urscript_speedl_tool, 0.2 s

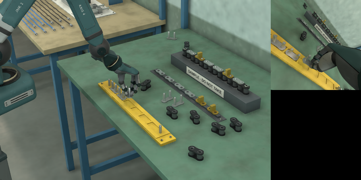R -66 875 1505, -1 100 -10, 91 5 42, 1, tips 15 37 125, 21 54 126, 4 53 126. Base. Camera 950, -2 50 87, 100 5 0

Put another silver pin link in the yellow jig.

speedl(in_tool([-0.005, -0.006, 0.045, 0.00, 0.01, 0.03]), a=5)
rq_move(255)
set_thumb([0.000, 0.000, 0.000])
set_index([0.000, 0.000, 0.000])
set_middle([0.000, 0.000, 0.000])
set_base([0.000, 0.000, 0.00])
